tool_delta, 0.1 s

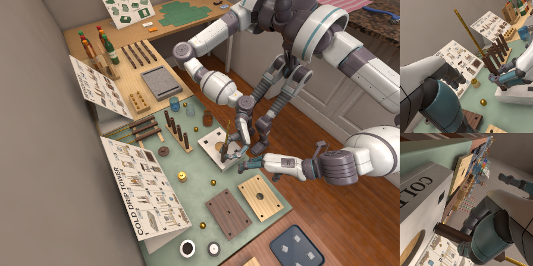R 87 751 415, -79 21 -57, 59 2 -81, 13, tips 22 41 153, 30 74 154, 6 74 154. L 199 682 289, -34 94 6, 92 34 -20, 119, tips 22 14 152, 30 -130 154, 6 -130 154. Base. Camera 861, -3 82 58, 100 4 0

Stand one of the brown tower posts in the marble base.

R504499501502500502487t501517494i500489496m500494497 L500500500i500500500m500500500 B500500500
